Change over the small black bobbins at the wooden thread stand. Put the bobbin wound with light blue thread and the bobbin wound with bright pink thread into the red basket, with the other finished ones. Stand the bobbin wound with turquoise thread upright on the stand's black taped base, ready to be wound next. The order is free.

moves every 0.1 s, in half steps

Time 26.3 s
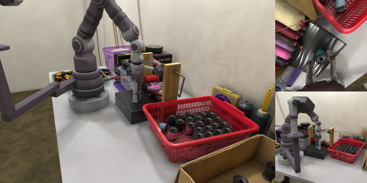C525 R502576406500600500471500404037e473491415

hold
hold
hold
hold
R500496500
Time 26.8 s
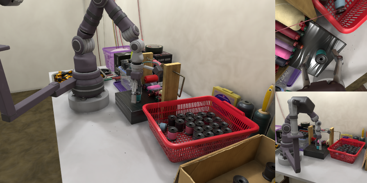C525 R502576406500600500471500404062e473491415

R500480500
R500458500
R500430497
R496412493
R484408482
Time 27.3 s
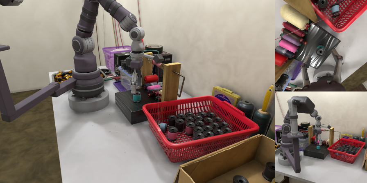C525 R502564405500600500471500404062e468488419

R475414471
R468434464
R468452464
R478474474
R488488486
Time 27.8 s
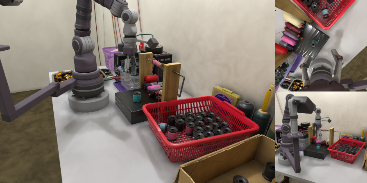C525 R496552399500600500471500404062e459485422

hold
hold
hold
hold
hold
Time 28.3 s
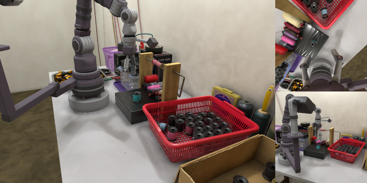C525 R496552399500600500471500404062e459485422

hold
hold
hold
hold
hold
